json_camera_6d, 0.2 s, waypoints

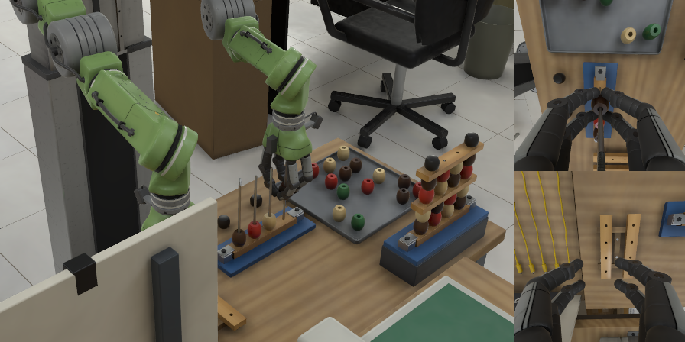R -135 173 1318, -2 82 57, 73 -37 57, 46, tips 18 -31 146, 18 31 147, -18 31 147, -18 -31 147. L 55 34 1571, -2 82 57, 68 43 -60, 1, tips 19 10 145, 18 -7 145, -18 -7 145, -18 8 145. Base. Camera 1019, 3 -82 -57
{"right": {"position": [-0.135, 0.173, 1.318], "rotation": [-0.680, -0.430, 0.594, 0.733, -0.373, 0.569], "gripper": 0.046, "thumb": [0.018, -0.031, 0.146], "index": [0.018, 0.031, 0.147], "middle": [-0.018, 0.031, 0.147], "ring": [-0.018, -0.031, 0.147]}, "left": {"position": [0.055, 0.034, 1.571], "rotation": [0.734, -0.370, 0.569, 0.678, 0.429, -0.597], "gripper": 0.001, "thumb": [0.019, 0.010, 0.145], "index": [0.018, -0.007, 0.145], "middle": [-0.018, -0.007, 0.145], "ring": [-0.018, 0.008, 0.145]}, "base": [0.000, 0.000, 0.000]}

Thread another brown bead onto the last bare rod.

{"right": {"position": [-0.135, 0.173, 1.318], "rotation": [-0.672, -0.432, 0.601, 0.740, -0.365, 0.565], "gripper": 0.046, "thumb": [0.018, -0.031, 0.146], "index": [0.018, 0.031, 0.147], "middle": [-0.018, 0.031, 0.147], "ring": [-0.018, -0.031, 0.147]}, "left": {"position": [0.055, 0.034, 1.571], "rotation": [0.739, -0.367, 0.565, 0.673, 0.432, -0.600], "gripper": 0.002, "thumb": [0.018, 0.012, 0.146], "index": [0.018, -0.009, 0.146], "middle": [-0.018, -0.009, 0.146], "ring": [-0.018, 0.009, 0.146]}, "base": [0.000, 0.000, 0.000]}
